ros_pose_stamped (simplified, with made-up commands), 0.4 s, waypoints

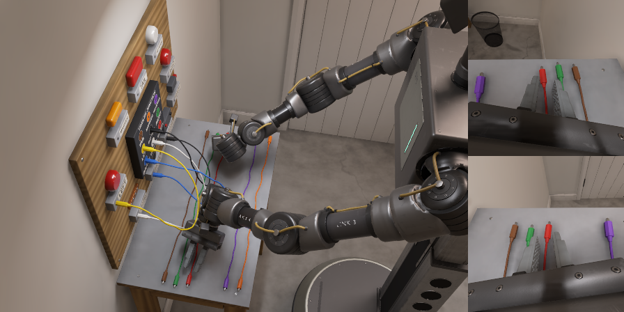R 621 -250 898, 22 -73 -65, -96 -29 0, 23. L 619 248 897, 20 74 -64, 96 -26 0, 23. Base. Camera 389 861 2198, 11 -62 -78, -98 -20 1
right_pose: {position: {x: 0.6213, y: -0.2502, z: 0.8982}, orientation: {x: 0.727, y: -0.542, z: 0.337, w: 0.252}}
right_gripper: {position: 0.0228}
left_pose: {position: {x: 0.6193, y: 0.2480, z: 0.8974}, orientation: {x: -0.720, y: -0.549, z: -0.337, w: 0.258}}
left_gripper: {position: 0.0228}
base: {forward: 0.0000, left: 0.0000, turn_left: 0.000}

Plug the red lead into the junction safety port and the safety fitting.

right_pose: {position: {x: 0.6265, y: -0.2715, z: 0.8770}, orientation: {x: 0.724, y: -0.546, z: 0.338, w: 0.251}}
left_pose: {position: {x: 0.6215, y: 0.2695, z: 0.8758}, orientation: {x: -0.723, y: -0.548, z: -0.336, w: 0.253}}
